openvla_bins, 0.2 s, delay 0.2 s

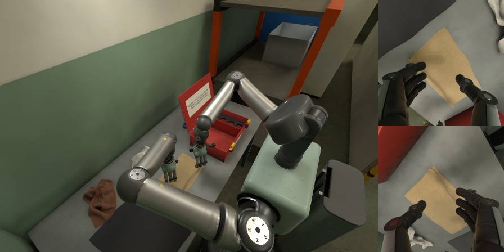R 53 199 1065, -4 69 73, 31 70 -64, 60, tips 0 -39 145, 23 38 147, 0 38 146, -23 38 146. L -113 268 990, -5 69 73, -29 -70 65, 59, tips 0 39 145, 23 -38 146, 0 -37 146, -23 -38 146. Base. Camera 1016, -1 -73 -69

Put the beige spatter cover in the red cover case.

124 137 125 124 148 142 121 128 128 128 128 128 128 128 128 128 128 128 128 122 121 141 123 149 143 121 128 128 128 128 128 128 128 128 128 128 128 128 128 128 128
